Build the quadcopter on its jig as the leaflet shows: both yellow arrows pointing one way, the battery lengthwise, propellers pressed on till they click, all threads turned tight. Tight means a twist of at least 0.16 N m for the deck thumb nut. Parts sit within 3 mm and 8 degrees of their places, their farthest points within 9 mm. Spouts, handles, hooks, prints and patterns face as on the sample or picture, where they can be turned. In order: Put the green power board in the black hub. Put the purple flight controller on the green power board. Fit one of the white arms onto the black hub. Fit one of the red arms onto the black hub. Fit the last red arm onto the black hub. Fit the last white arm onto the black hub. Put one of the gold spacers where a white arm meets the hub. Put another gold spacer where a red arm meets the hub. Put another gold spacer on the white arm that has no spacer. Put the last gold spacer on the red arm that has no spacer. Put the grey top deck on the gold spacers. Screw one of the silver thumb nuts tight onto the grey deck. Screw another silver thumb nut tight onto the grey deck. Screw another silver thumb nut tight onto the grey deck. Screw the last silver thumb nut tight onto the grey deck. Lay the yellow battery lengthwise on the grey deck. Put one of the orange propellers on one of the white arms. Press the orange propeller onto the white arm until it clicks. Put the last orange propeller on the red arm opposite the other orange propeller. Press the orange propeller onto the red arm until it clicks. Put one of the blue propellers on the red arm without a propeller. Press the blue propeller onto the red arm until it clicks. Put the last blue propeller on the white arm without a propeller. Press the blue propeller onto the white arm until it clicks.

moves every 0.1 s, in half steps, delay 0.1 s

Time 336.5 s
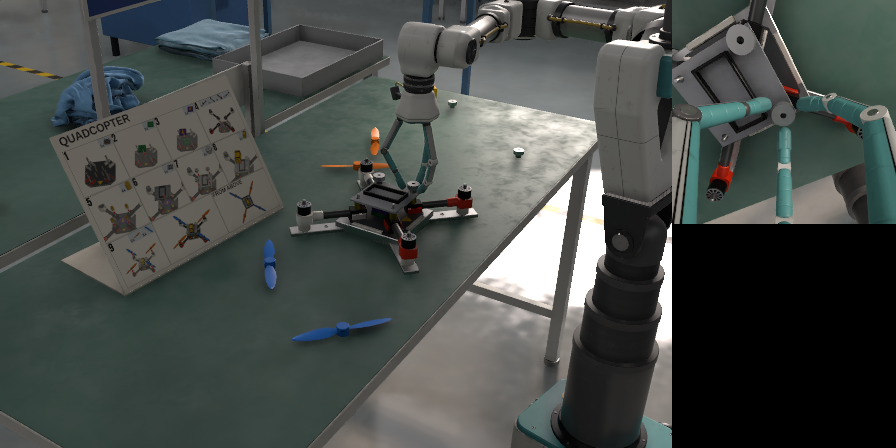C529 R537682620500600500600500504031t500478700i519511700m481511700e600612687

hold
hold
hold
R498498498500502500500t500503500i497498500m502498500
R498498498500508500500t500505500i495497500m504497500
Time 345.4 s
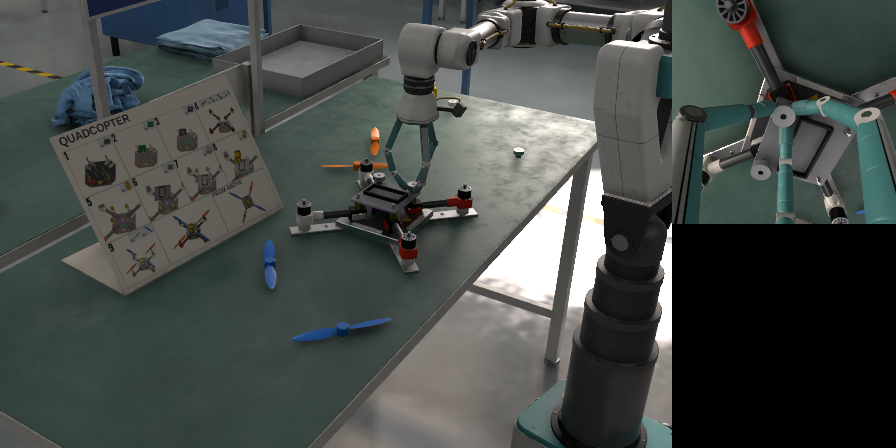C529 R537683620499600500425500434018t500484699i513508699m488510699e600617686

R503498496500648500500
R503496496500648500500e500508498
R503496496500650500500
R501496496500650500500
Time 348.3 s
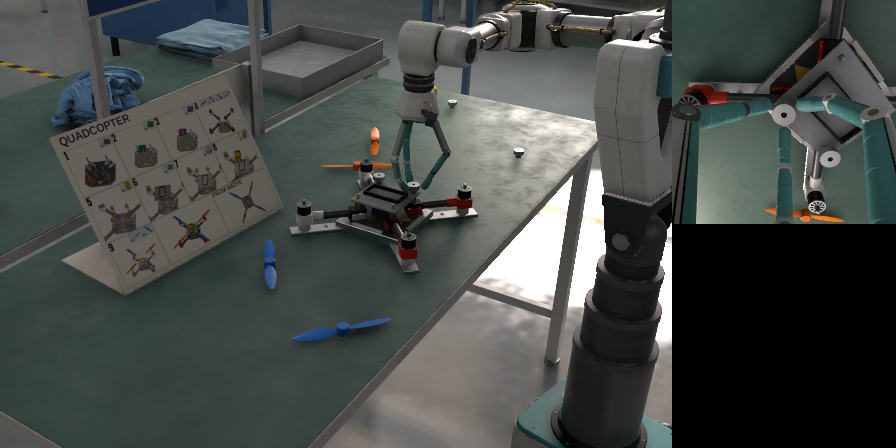C529 R537682620500600500402500519031t500478699i519511700m481512700e600619686

R500498498502354500500
R500498498502354500500
R501498496500354498500
R500498498500352498500t500499501e500486502
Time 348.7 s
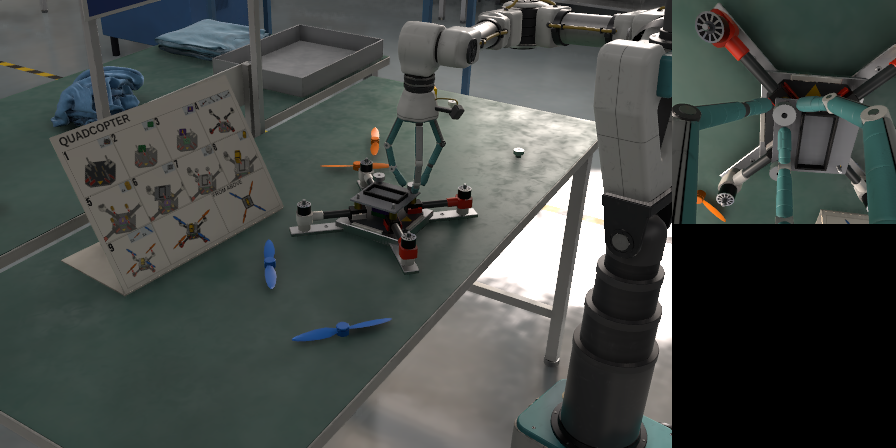C529 R537682620499600500420500439031t500478699i519511700m481512700e600618686

R499498496500352500500
R501498496500352500500
R500498498500354500500
R500498498502354500500
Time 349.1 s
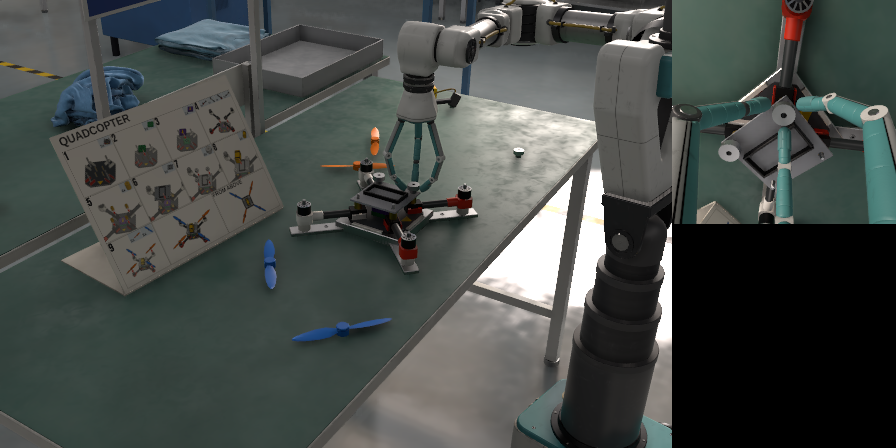C529 R537682620500600500492500400032t500477700i519511700m481512700e600616686

R500498498502354500500
R500498498502352500500
R501498496500352500500e502488502
R501498496500352500500
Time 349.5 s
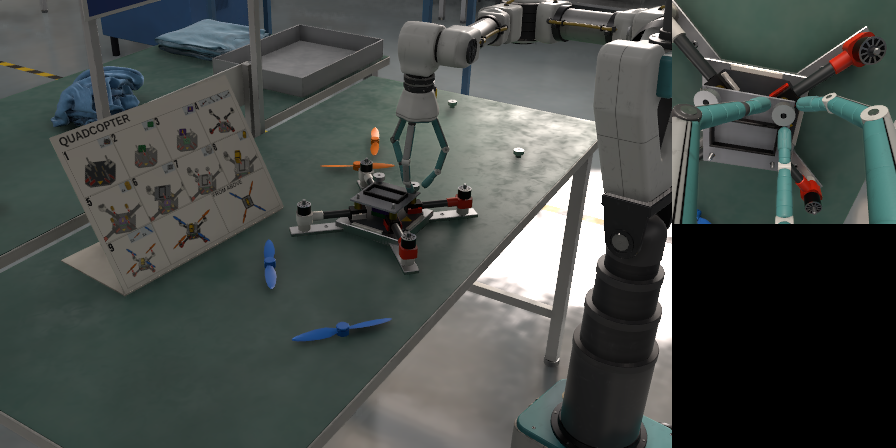C529 R537682620500600500569500427032t500477700i519511700m481512700e600615687

R498498498500354500500
R500498498500354500500
R500498498500354500500
R500500498500356500500
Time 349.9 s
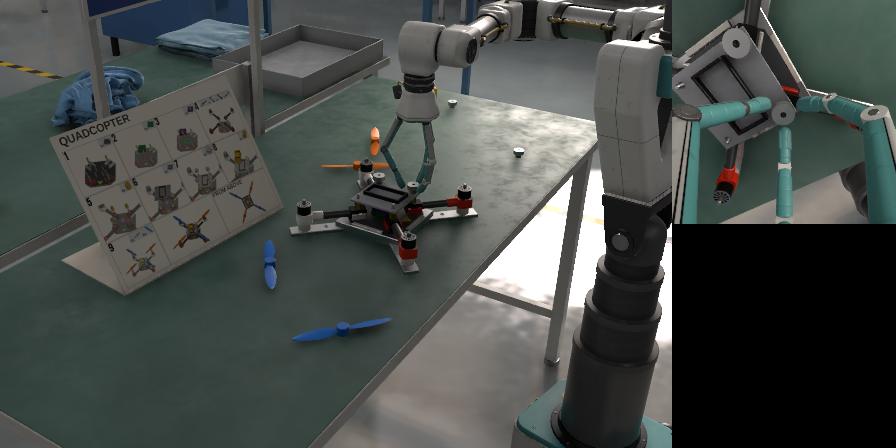C529 R537682620500600500600500502032t500477700i519511700m481512700e600613687

R500502498502376500500
R498504498502402500500
R498502498500440500500
R501502496500470500500
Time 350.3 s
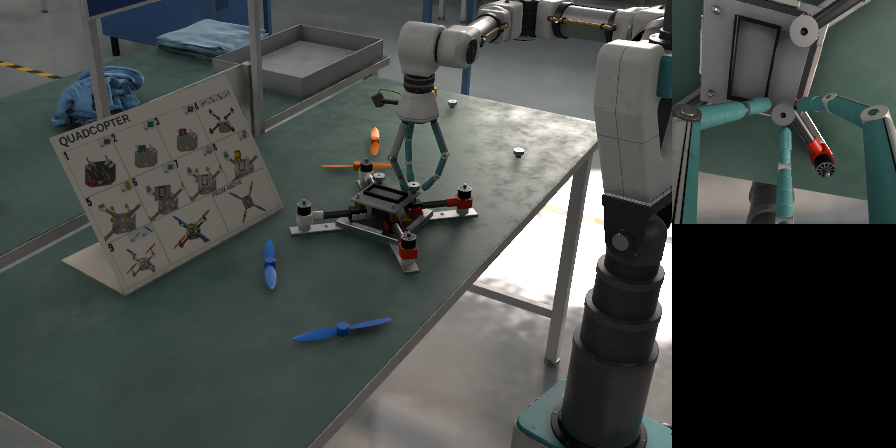C529 R537682620500600500573500569031t500478700i519511700m481512700e600613687

hold
hold
hold
Rt500503500i497499500m502498500
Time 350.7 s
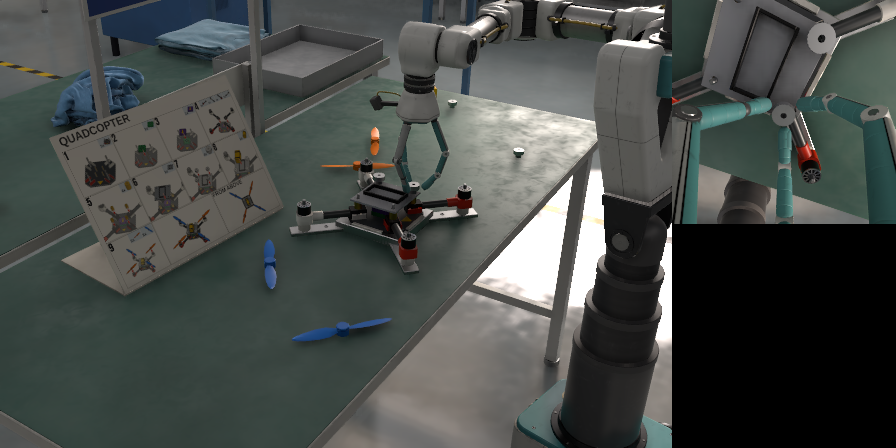C529 R537682620499600500563500578031t500478700i519511700m481512700e600613687

R500502498500508498500t500505500i496497500m504497500
R500502498500528498500t500505500i496497500m504497500
R500502498500554498500t500505500i496497500m504497500e500498500
R500500498500590500500t500501500i499500500m504497500
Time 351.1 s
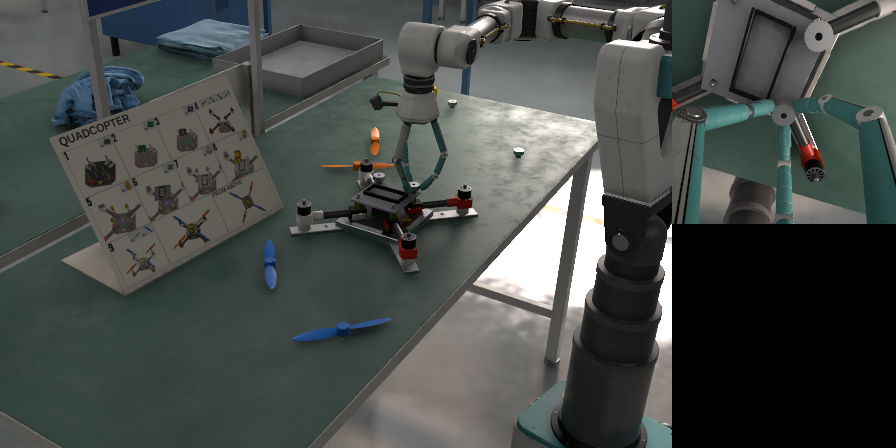C529 R537682620500600500569500573022t500483700i516508700m485509700e600613687

R501500496500618500500t500502499i497500499m502499499
R501500496500638500500t500507498i491496497m508495497
R500500498500646500500t500511496i486493495m512493495
R500498498500650500500t500512496i485492495m513491495
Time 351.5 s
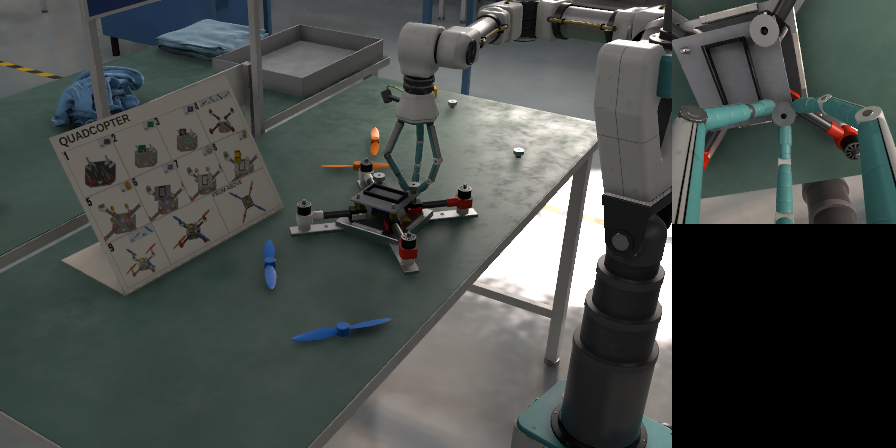C529 R537682620500600500599500516020t500484699i515508699m487508699e600613687

R500498498500650500500t500513496i483492494m514490494e500504500
R501498496500650500500t500514495i482491493m516489493
R501498496500648500500
R501498496500648500500
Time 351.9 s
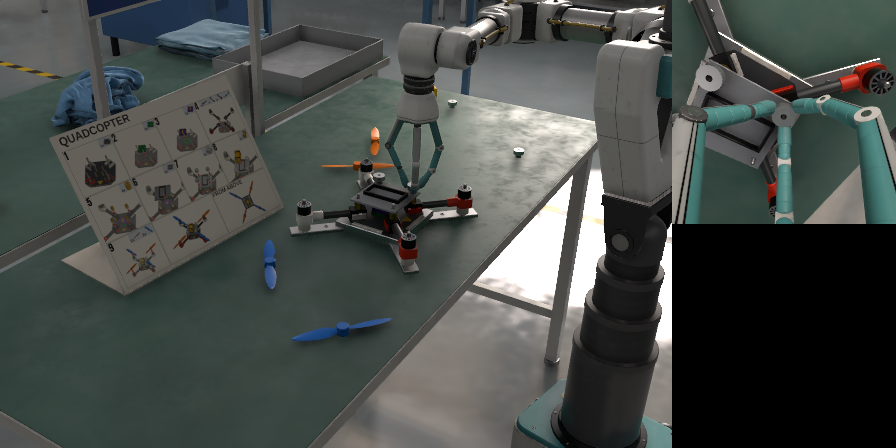C529 R537683620500600500577500436018t500485699i514507699m487508699e600614687

R501498496500650500500t500513496m517489493
R501498496500650500500t500511497i485494495m514490494
R501498496500650500500t500509498i488495496m511492496
R500498498500650500500i487495496e500506498
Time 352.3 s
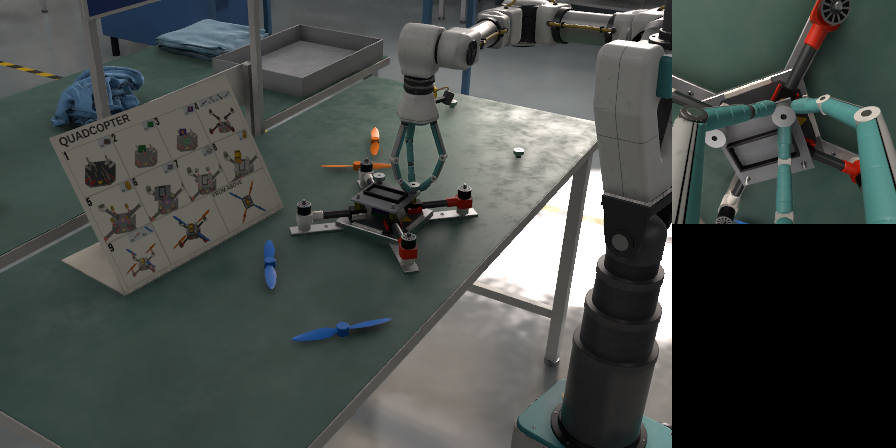C529 R537683620500600500503500400019t500484699i514507699m487508699e600616687

R500498498500650500500
R500498498500650500500t500509497m511491495
R501498496500650500500
R501498496500650500500m509488495
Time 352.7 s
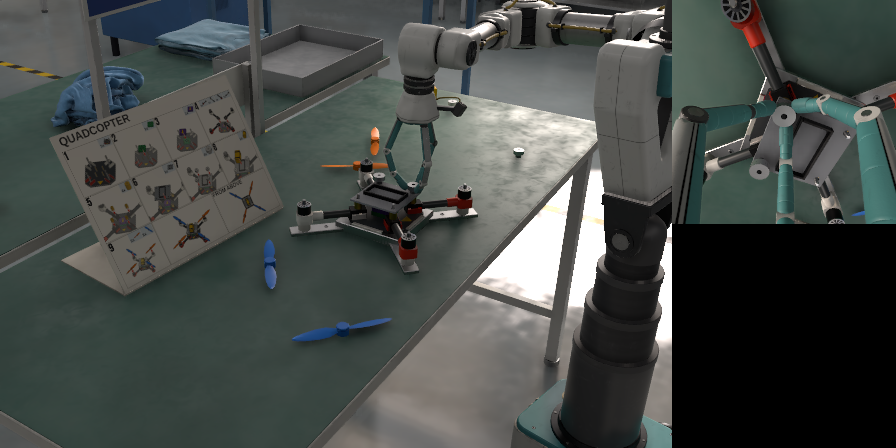C529 R537683620500600500426500432019t500485699i515507699m488510699e600618686

R501498496500650500500t500510497i484495495m510486495
R501498496500650500500t500512496i481496493m511484494
R503498496500650500500t500513495i479496492m511482493e502510500
R503498496500650500500i478497493m510480494
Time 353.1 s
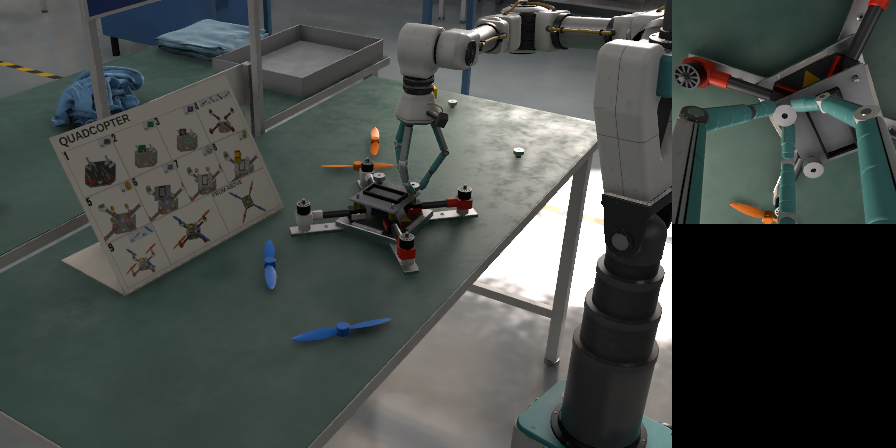C529 R537683620500600500401500510019t500485699i516505699m490512699e600620686

R501496496500646500500m509479494
R501496496500626500500i477499493m508477493
R498496498500600502500i476502493m510480493
R500498500500564500500t500511497i476505493m510478493
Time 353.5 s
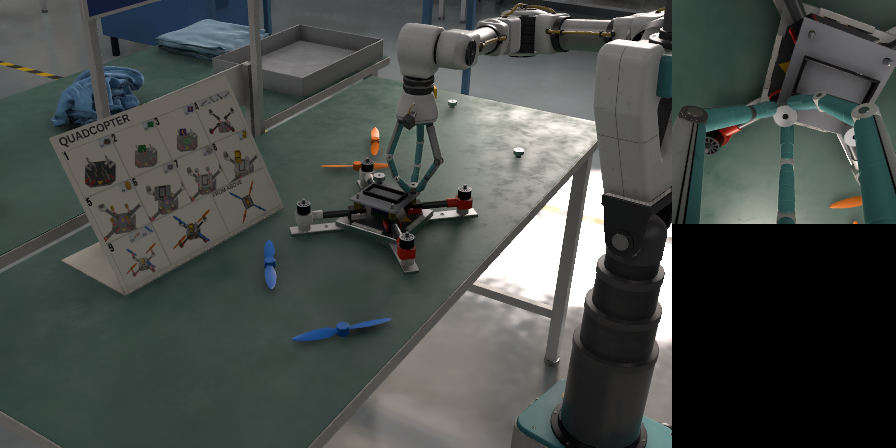C529 R537683620500600500437500577017t500486698i516501699m489511699e600622685

Ri477507494
hold
R500498500502504500500
hold
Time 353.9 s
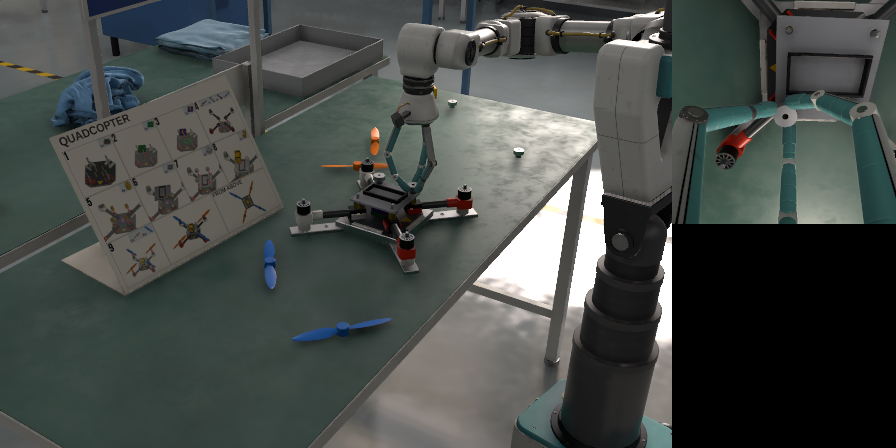C529 R537683620500600500453500588017t500486698i515499698m490513699e600623685

hold
Rt500506499i491501498m506491497
R500496500500496500500t500501500i501500500m501500500
R500494500500474500500t500499500m499500500
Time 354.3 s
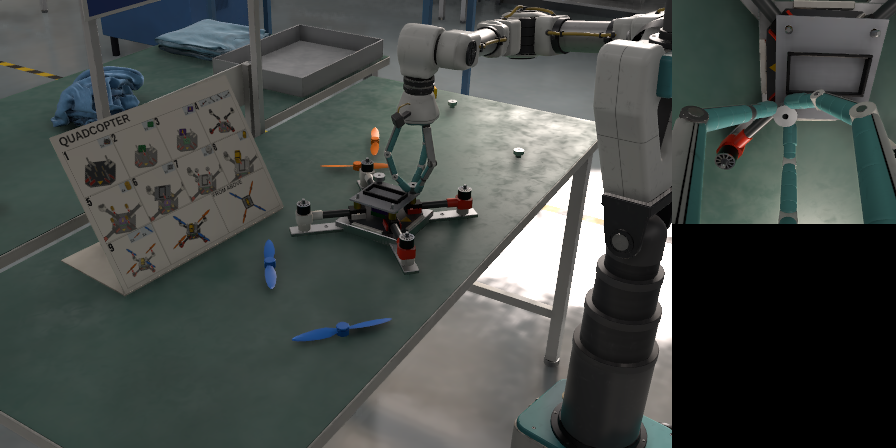C529 R537683620500600500453500589019t500486699i516498698m491514699e600623685

R498492500500450500500t500498499i500503500m497500500
R498496500500432500500t500498500i500503500m497500500
R498500498500430500500t500498500i501503500m497501500
R498504498500448500500t500492500i507509500m491502500
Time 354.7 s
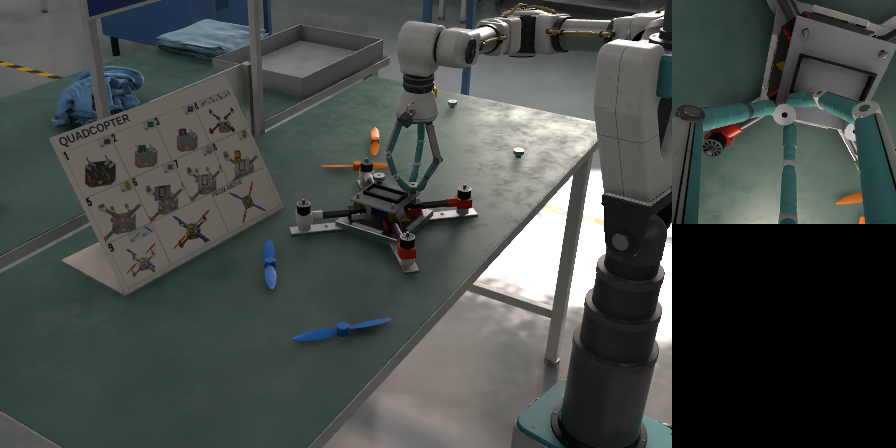C529 R537682620500600500431500573023t500483699i518500699m488514699e600622685

Rt500492500i505510500m491500500
Ri504509500m493499500
Rt500499501i502508501m497498500
Ri501507501
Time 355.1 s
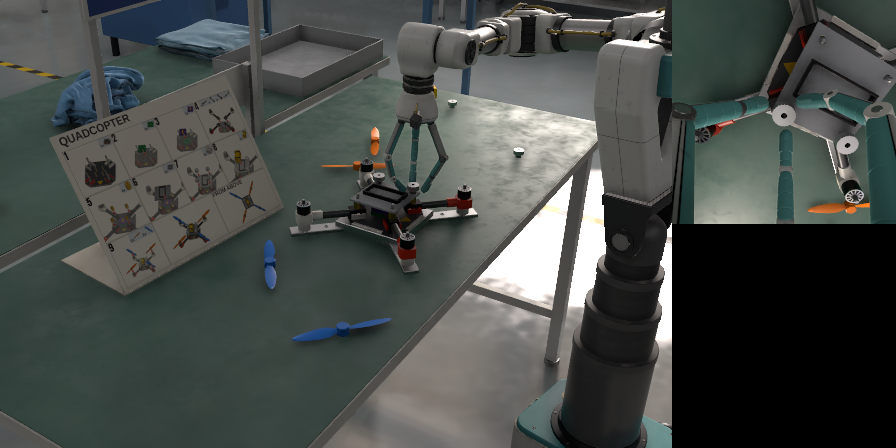C529 R537682620500600500420500560037t500475699i522510698m479514699e600622685

Ri501506501m499499500
Rt500504500i498500501m504497500
R500500498t500505500m504497500
Rt500505500i498498501
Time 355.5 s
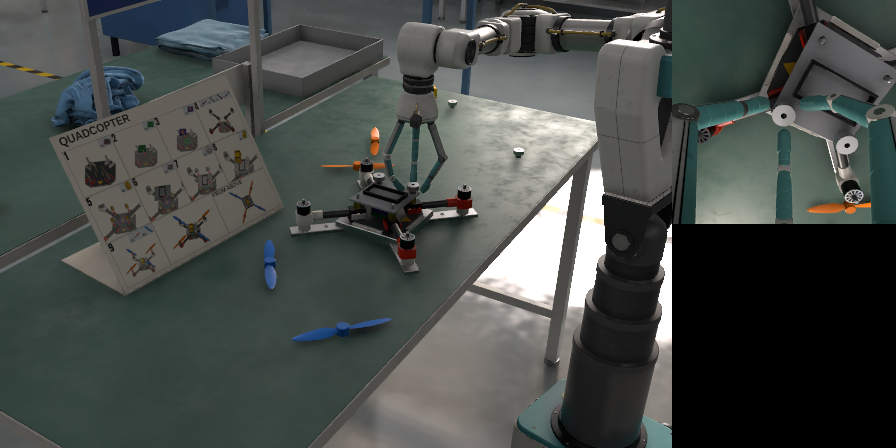C529 R537682620500600500420500560034t500477700i521513699m480512699e600622685

Rt500505500i497498501m504498500
Rt500505500m504498500
Rt500505500i496497500m504498500
Rt500500499i496497500m504498500
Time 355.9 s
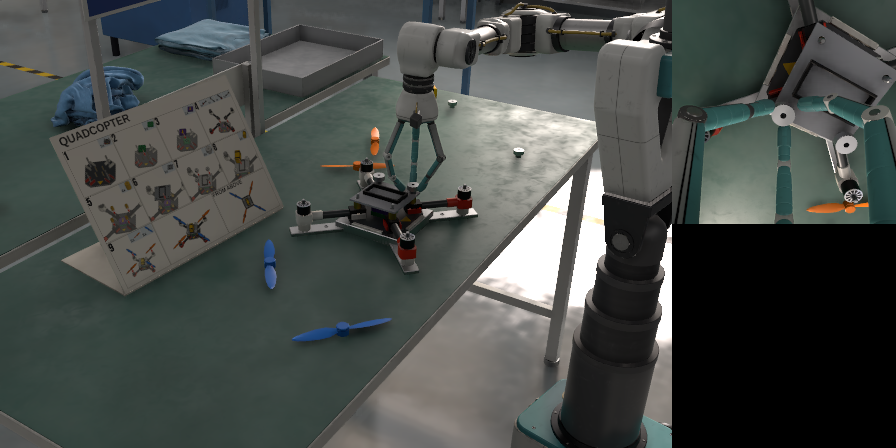C529 R537682620499600500420500560025t500483700i519512700m485509699e600622685

Rt500499499i496497500m500499500
Rt500499500i496498500m499500500
Ri495498500
Rt500504499i494497498m506496498
Rt500510497i487493495m514492495
Rt500512496i484491494m517490494
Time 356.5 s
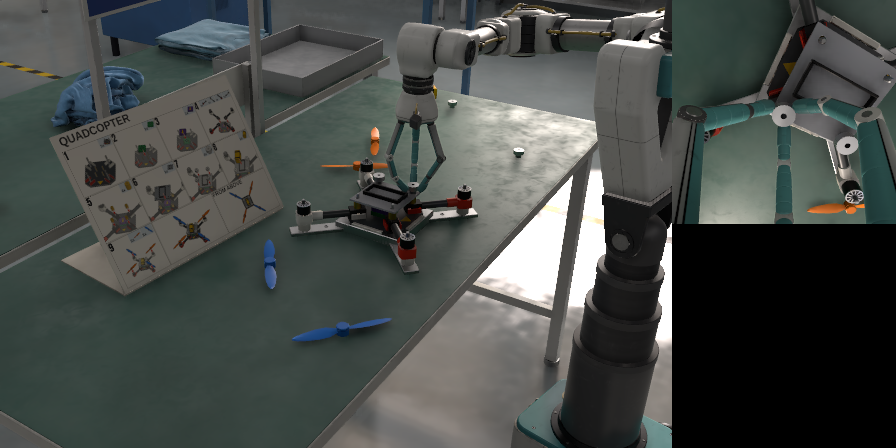C529 R537683620500600500420500560020t500483699i514508699m486508699e600622685

Rt500513495i482490492m519489492
R501498496500504500500t500515495i479488491m521488491
R500498498500512500500t500515495
R500496498500524500500i479489491m521487491
R500496498500538500500t500514495i478490491
R501498496502548500500
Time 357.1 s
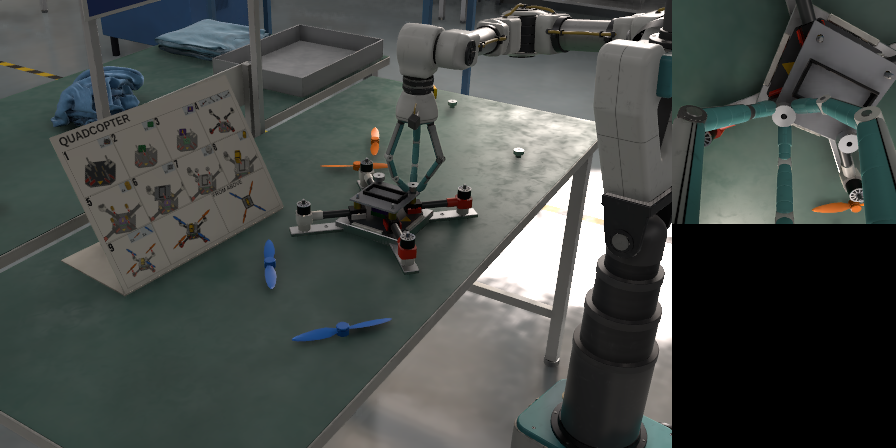C529 R537683620500600500423500564018t500485698i514506699m487508699e600622685

R501498496502554500500t500515494i475491490m521485490e500500500
R501498496500554500500t500518493i472490488m523482488
R501496496500554500500t500521492i469488486m524480487
R500496498500550500500t500522492i466488485m523477487
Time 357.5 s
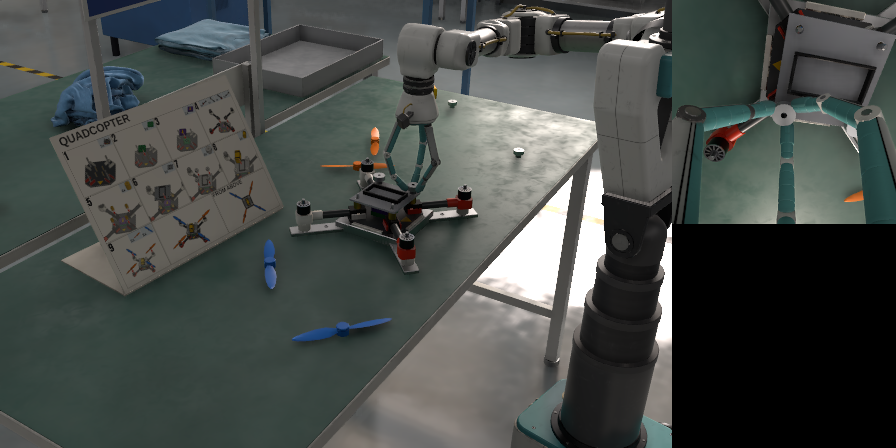C529 R537683620500600501444500583018t500484698i515506699m491510698e600623685

R499496496500542500500i465490485m521476487
R499496496500530500500i465492485m519474487
Ri464494486m518473487
Rm517471487
